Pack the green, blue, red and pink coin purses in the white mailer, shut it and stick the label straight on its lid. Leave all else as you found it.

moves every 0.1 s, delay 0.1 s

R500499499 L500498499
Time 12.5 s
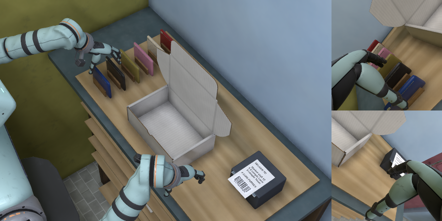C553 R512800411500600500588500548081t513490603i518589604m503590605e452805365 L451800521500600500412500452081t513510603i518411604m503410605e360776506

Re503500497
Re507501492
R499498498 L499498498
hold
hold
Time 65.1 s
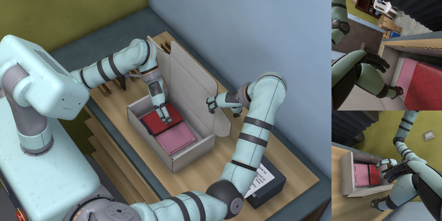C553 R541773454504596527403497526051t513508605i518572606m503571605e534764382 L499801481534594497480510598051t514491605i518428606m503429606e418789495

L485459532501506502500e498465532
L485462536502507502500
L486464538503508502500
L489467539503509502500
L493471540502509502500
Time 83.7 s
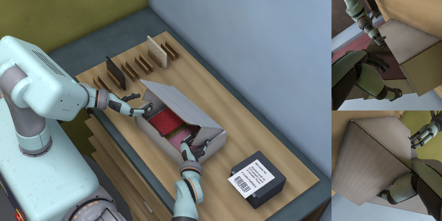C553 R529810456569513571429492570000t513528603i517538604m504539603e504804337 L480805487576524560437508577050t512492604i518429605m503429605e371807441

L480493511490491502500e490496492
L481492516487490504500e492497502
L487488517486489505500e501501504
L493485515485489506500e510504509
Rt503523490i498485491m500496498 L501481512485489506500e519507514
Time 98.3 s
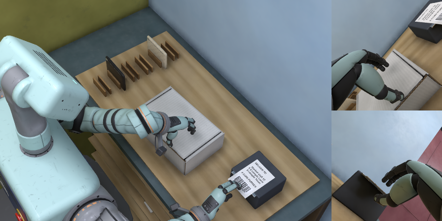C553 R548812415570549551540413529027t513519605i518559605m504559605e522785317 L512801452510599510418514445059t513497605i518425605m503425605e434800468

R507498507t500505500i500495500m500495500e502501506 Lt500489500i500513500m500512500
R507498507t500504500i500495500m500495500 L498498502t500489500i500512500m500512500
R505499505t500504500i500495500m500495500 L497498506500502500500t500490500i500506500m500512500
R503499503t500504500i500495500m500495500 L496498511499503501500t500490500i500505500m500505500
R500498502t500504500i500495500m500495500 L495498517499504502500t500497500i500504500m500505500
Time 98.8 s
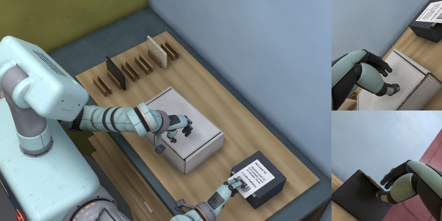C553 R552813417570550551540413529013t513526605i518551605m504552605e525784320 L511801454510599510417514446025t513481605i518442605m503443605e434800470

Rt500504500i500495500m500495500 L493498523499505502500t500496500m500502500e490493524
Rt500505500i500495500m500495500 L492497526499506502500t500497499i500503499
Rt500505500i500494500m500495500 L492497527499506502500t500499500i500501500
Rt500505500m500495500 L493497526498506502500t500499500
R499498500t500506500i500499500m500500499 L493497526498506502500
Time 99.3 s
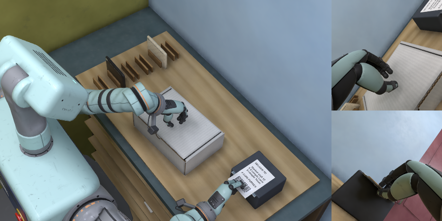C553 R552812418570550551540413529002t513531605i518545606m504545606e525784320 L508800468507600506411509456017t513476605i518446605m503446605e426796484

R499496500t500506498i499495498m500498498 L493497526499506502500
R499494500t501512495i499492496m500496497 L493497527499506502500
R499491500t502516493i499488495m500494498 L493497527499505502500
R498487499t502516493i499489495m500495498 L492497526499505502500
R496482498t502517493m500495498 L492496526498506501500
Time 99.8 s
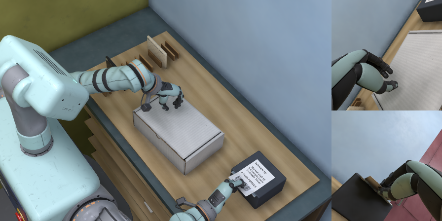C553 R552810418570550551540413529000t513533604i518542605m504543604e525783320 L505799481504600503406505465017t513476605i518446605m503446605e420791492

R495478498 L492495525498506501500
R495474500501501499500t502515494i499490495 L492496525499506502500
R494471504502501498500i499489495 L493498524499505502500
R492472508502500498500 L495498520499504501500
R489474513502499497500 L496498514500503501500
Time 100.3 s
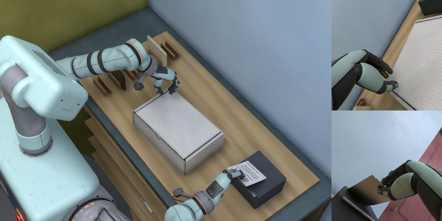C553 R550797419571548551539412528000t513534604i519542605m503543605e527781318 L501798494501600500403501475017t513476605i518446605m503446605e413786499

R483481520502499497500e501509519 L498498506500502501500
R477487526502498498500e498515527 L499498501
R474492529501498499500
R472495531500498499500
R471495533500497499500
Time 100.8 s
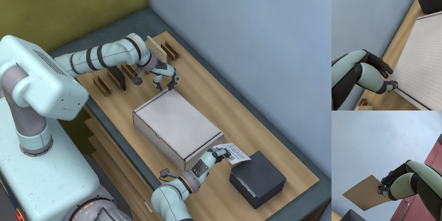C553 R539789432572545554536410527000t513534604i519542605m503543605e525787329 L500798497500600500403500478017t513476605i518446605m503446605e411785501

R471496533501497499500
R471496532501497499500
R472496531501497500500e488511535
R472496531501497500500e488508536
R472496531e486507535
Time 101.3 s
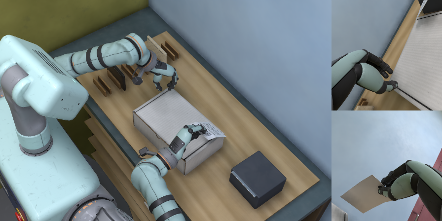C553 R522788452569543558533410527000t513534604i519542605m503543605e516798353 L500798497500600500403500478017t513476605i518446605m503446605e411785501

R474497529500498499500
R475499527
R477500524e488499528
R480501521e491497526
R484501517
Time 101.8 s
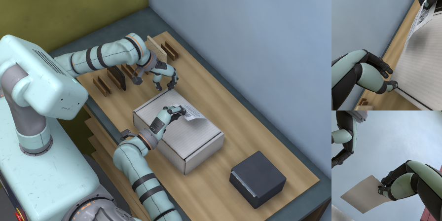C553 R510788466569542559532409527000t513534604i519542605m503543605e509799367 L500798497500600500403500478017t513476605i518446605m503446605e411785501

R488500512
R494499505
hold
R500498498
hold
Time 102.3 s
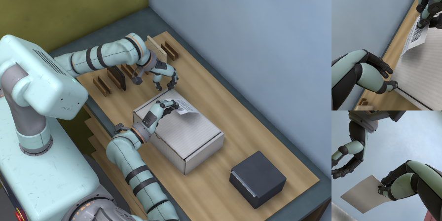C553 R506788471569542559532409528000t513534604i519542605m503543605e505799373 L500798497500600500403500478017t513476605i518446605m503446605e411785501

hold
hold
R500499498
L500499498
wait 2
R500500499501501500500t503515494i497488495m501494497
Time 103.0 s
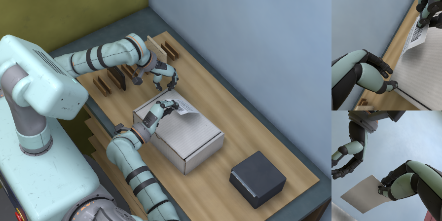C553 R506789470569542559532409528000t513534604i519542605m503543605e505799373 L500798497500600500403500478017t513476605i518446605m503446605e411785501

R500502499501502501500
R500504499500504501500
R501506499500505500500
R500508498501503500500
R498510497501502500500
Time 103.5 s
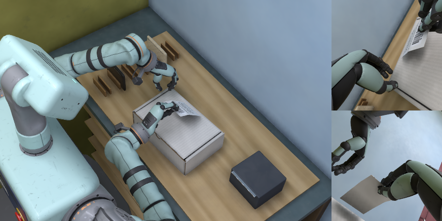C553 R506791471572542556534409525000t513534604i520541605m504543605e502800374 L500798497500600500403500478017t513476605i518446605m503446605e411785501

R497511496
R495511495
R494510494
R494510494500500501500 L500498498
R495510494499500502500 L502499496
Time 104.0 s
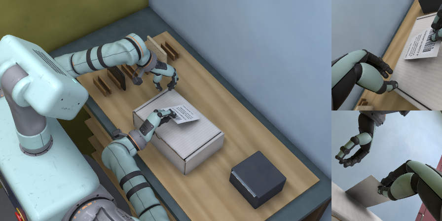C553 R504799468572542555535409524000t513534604i520541605m504543605e499802372 L500798497500600500403500478017t513476605i518446605m503446605e411785501

R495510495498500503500 L504500493
R496509496496500504500e499500499 L508502487
R497508497495500506500 L512503482
R499508497494500507500 L515504479
R499507498493500508500 L515505478
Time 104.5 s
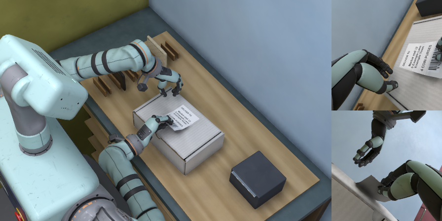C553 R502804467569551552542414530000t513534604i520541605m504543605e498803371 L505800492500600500403500478017t513476605i518446605m503446605e415786499

R499505498494500507500 L515505478
R499503498496500505500i497487494 L515505478
R500501499498500503500 L513507480
R500500499499500501500 L510508482500499499500
Ri500490496 L506510487
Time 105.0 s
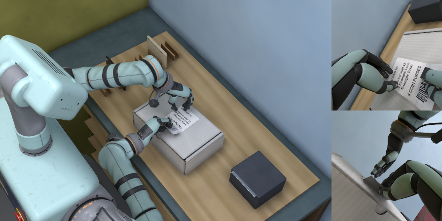C553 R502807467563561547549421536000t512534604i515542605m504543605e496804370 L513804481500600500403500477017t513475605i518446605m503446605e424788494

L503510491
L501508494
L499507496
L499505498
R500498499 L499504499
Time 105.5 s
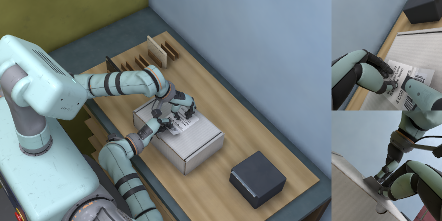C553 R502807467563561547549421537000t513534604i515542605m504543605e496804370 L514809477500600500403500477017t513475605i518446605m503446605e425791490

L499504499
Lt500499500
L499503499
hold
Rt501512496i502492497m500497499
Rt500504498i501498499m500499499
Rt500499500i499501500m500501500
